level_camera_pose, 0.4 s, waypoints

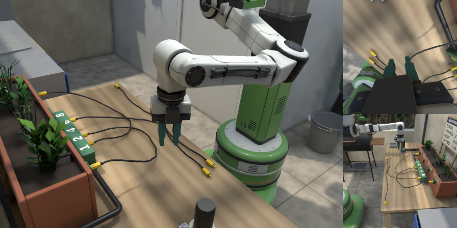R 15 465 617, 0 100 -1, -99 0 -15, 27. Base. Camera 613, 3 53 85, 100 -5 0
R504616404500600499401500485027 B500500500

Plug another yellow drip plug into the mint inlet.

R524623411500600500414500450027
